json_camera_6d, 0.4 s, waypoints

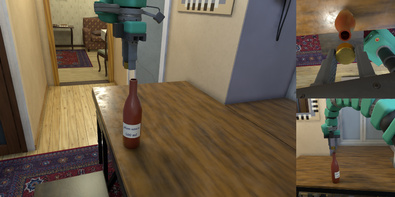R -56 -102 607, -6 91 40, 49 38 -79, 30. Camera 447, 6 -91 -40
{"arm": {"position": [-0.056, -0.102, 0.607], "rotation": [0.873, -0.151, 0.464, 0.485, 0.376, -0.789], "gripper": 0.030}}

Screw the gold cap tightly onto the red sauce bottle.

{"arm": {"position": [-0.051, -0.098, 0.611], "rotation": [0.872, -0.149, 0.466, 0.485, 0.381, -0.787], "gripper": 0.020}}
